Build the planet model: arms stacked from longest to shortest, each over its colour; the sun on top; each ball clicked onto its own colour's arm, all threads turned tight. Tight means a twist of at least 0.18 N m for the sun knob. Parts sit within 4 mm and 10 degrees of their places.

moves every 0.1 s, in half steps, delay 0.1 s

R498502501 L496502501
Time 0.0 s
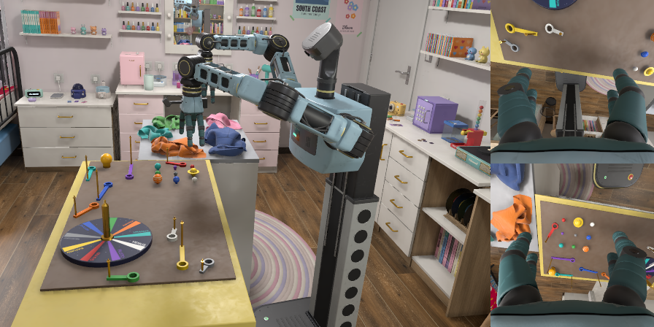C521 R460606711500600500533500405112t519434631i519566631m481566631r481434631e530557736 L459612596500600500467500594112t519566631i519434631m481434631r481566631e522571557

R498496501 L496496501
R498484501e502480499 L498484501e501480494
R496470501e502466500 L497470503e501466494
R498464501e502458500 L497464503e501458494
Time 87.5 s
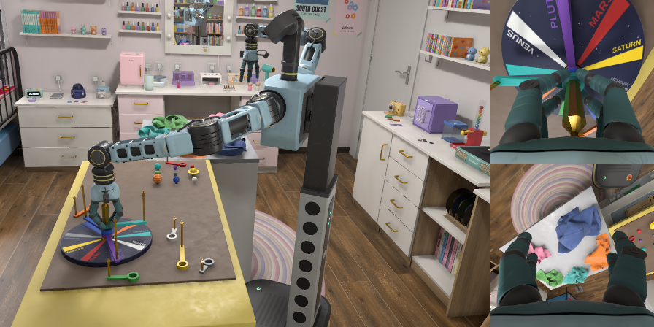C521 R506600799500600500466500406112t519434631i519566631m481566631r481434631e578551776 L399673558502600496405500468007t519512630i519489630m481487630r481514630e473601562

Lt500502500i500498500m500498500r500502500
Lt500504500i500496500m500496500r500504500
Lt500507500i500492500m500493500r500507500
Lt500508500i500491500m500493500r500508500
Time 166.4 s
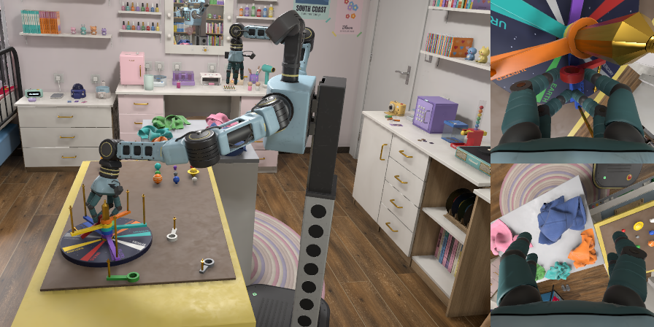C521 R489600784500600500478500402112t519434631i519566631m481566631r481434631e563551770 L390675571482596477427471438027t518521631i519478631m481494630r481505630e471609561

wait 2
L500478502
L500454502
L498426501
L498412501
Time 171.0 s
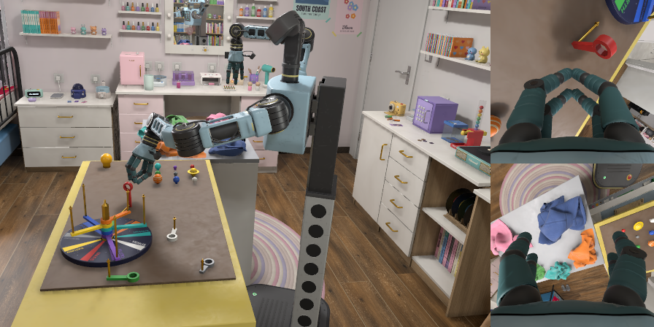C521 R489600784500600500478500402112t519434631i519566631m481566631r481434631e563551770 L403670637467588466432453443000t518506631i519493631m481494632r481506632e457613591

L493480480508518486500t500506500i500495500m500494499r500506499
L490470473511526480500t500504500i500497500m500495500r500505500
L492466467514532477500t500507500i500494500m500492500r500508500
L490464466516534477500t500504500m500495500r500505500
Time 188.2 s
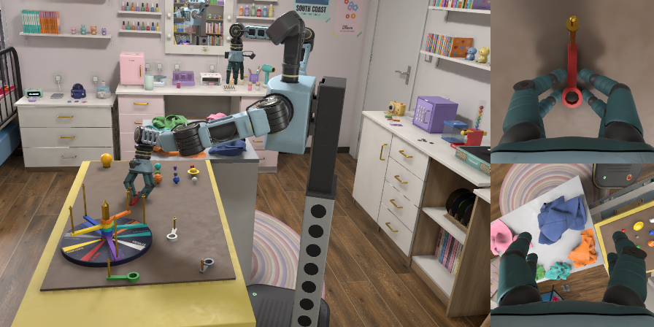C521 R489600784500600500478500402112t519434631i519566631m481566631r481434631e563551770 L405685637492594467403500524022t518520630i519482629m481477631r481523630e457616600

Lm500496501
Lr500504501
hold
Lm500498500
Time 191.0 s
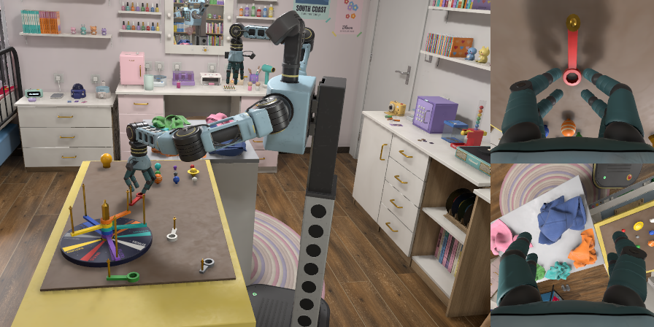C521 R489600784500600500478500402112t519434631i519566631m481566631r481434631e563551770 L406683642500600499403501524029t518523631i519477631m481477631r481522631e459617590

L500524502
L500512502
hold
Lt500495500i500505500m500504500r500496500
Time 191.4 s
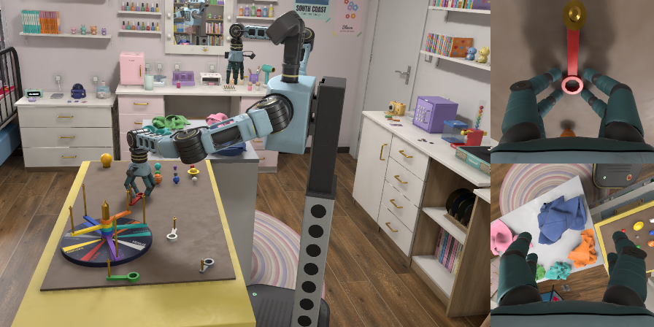C521 R489600784500600500478500402112t519434631i519566631m481566631r481434631e563551770 L406687641500600499403500524029t518523631i519477631m481477631r481522631e459618590

hold
Lt500494500i500505500m500504500
Lt500494499i500505500m500504500r500496500
Lt500494499i500505500m500504500r500496500
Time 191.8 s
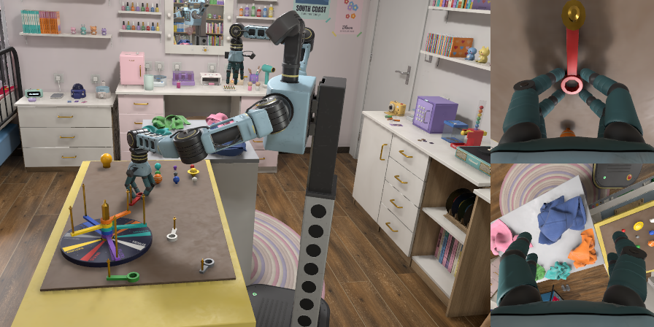C521 R489600784500600500478500402112t519434631i519566631m481566631r481434631e563551770 L406687642500600499403500524018t518517631i519483631m481482631r481518631e459618590

Lt500495500i500505500m500504500
Lt500496500i500505500m500504500r500496500
Lt500501500i500501500m500499500r500499500
Lt500498499i500505498m500505499r500496499
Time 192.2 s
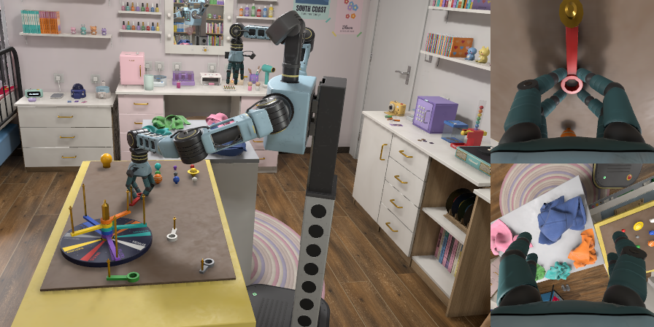C521 R489600784500600500478500402112t519434631i519566631m481566631r481434631e563551770 L407687641500600499403500524012t518514631i519485632m481483631r481515631e459618590

Lt500494498i500510496m500510497r500492497
Lt500492497i500512495m500512495r500490496
Lt500493497m500510496
Lm500507497
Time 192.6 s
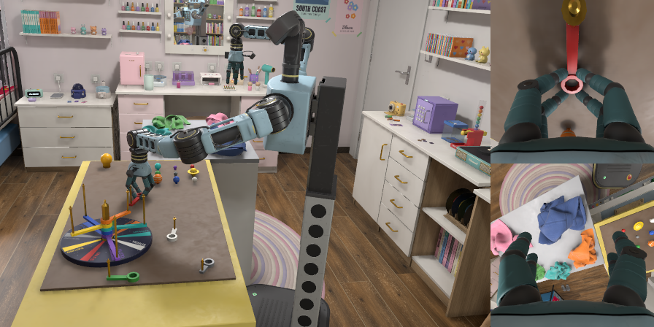C521 R489600784500600500478500402112t519434631i519566631m481566631r481434631e563551770 L406687641500600499403500524010t519512630i519487631m481488630r481512630e459618590

Lr500494498
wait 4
L497504503
hold
hold
L496484499
L495460495
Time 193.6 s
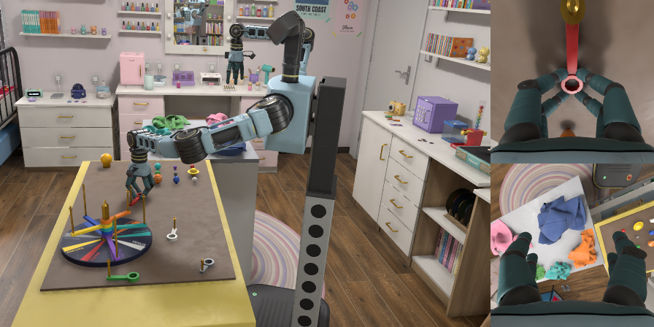C521 R489600784500600500478500402112t519434631i519566631m481566631r481434631e563551770 L406687642500600499403500524010t519513630i519487631m481488630r481512630e459618590

L494430474
L496412451
L492410417
L491420390500498498500m500505498r500495498
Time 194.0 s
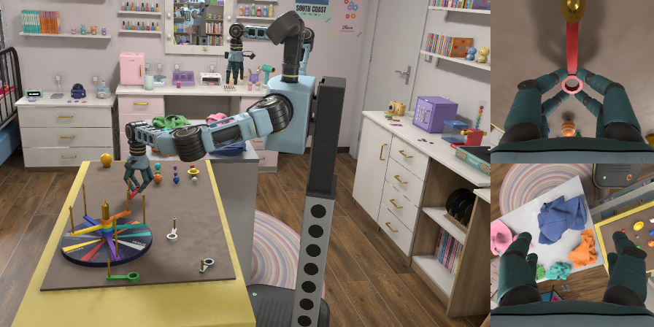C521 R489600784500600500478500402112t519434631i519566631m481566631r481434631e563551770 L406674636500600500403500524010t519513630i519487631m481488630r481512630e460612582

L487428373
L487434367
L487436365
L487438365
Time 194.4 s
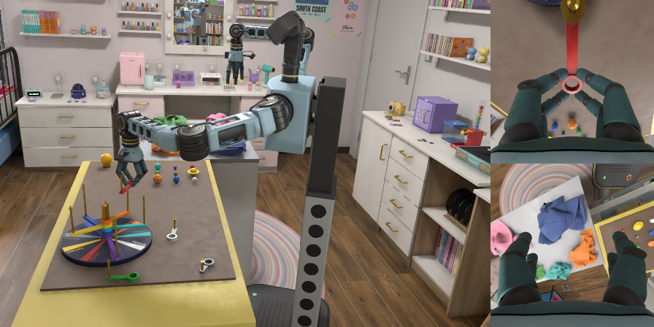C521 R489600784500600500478500402112t519434631i519566631m481566631r481434631e563551770 L404661614500600500403500523010t519513630i519487631m481488630r481512630e465607567

L487436367
L487438365498498500500
L486446362
L486458360
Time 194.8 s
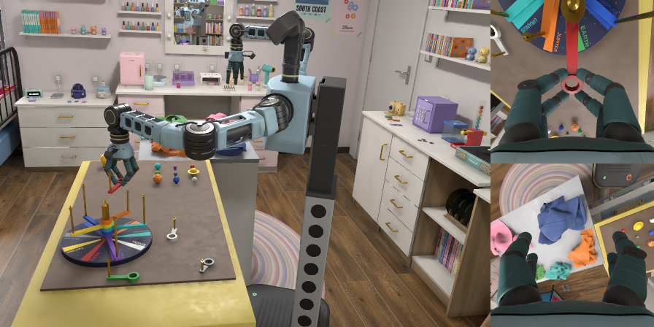C521 R489600784500600500478500402112t519434631i519566631m481566631r481434631e563551770 L402650589500600500403500523010t519513630i519487631m481488630r481512630e471601559

L487478365
L489496375
L491508400
L493512430
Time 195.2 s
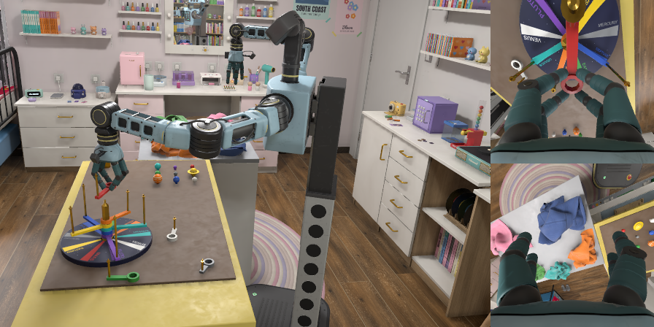C521 R489600784500600500478500402112t519434631i519566631m481566631r481434631e563551770 L400646566500600501403500522010t519513630i519487631m481488630r481512630e474599555

L495510462498498501500
L496508484
L497504497
L498502501
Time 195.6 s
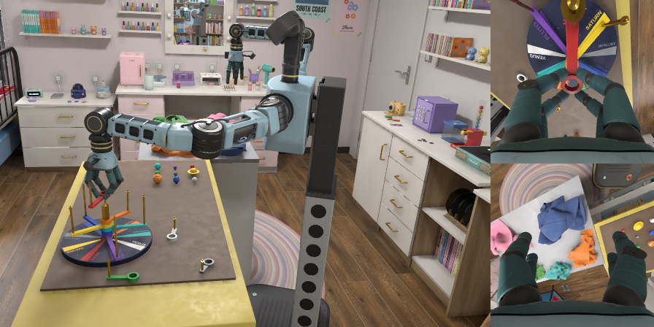C521 R489600784500600500478500402112t519434631i519566631m481566631r481434631e563551770 L399648558500600500402500521010t519513630i519487631m481488630r481512630e474600555

hold
hold
Li501511496m501504499
hold
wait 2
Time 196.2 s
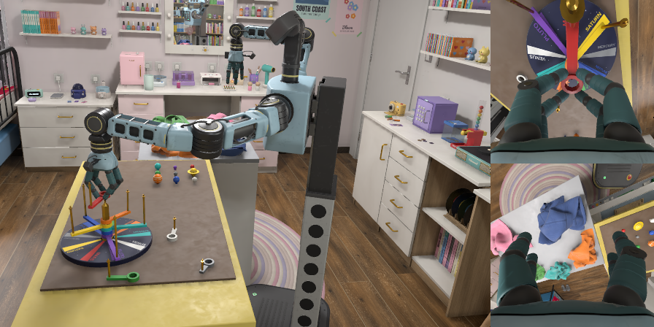C521 R489600784500600500478500402112t519434631i519566631m481566631r481434631e563551770 L399648558500600500402500521010t519512630i519487631m481487630r481512630e474600555

hold
L499500504
hold
Lt499493497i501511495m501505498r501496498
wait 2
L500516502500502500500
L500534500
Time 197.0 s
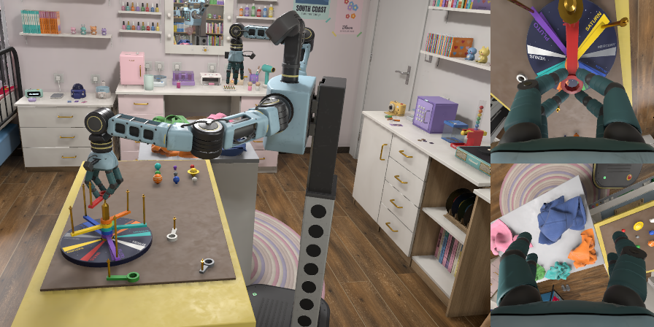C521 R489600784500600500478500402112t519434631i519566631m481566631r481434631e563551770 L399648558500600500402500522009t519512630i519487630m481487630r481512629e474600555

L500554500
L500568502i501511495m501505498r501496499
L498572501
L500568502i501511495m501504498r501496499
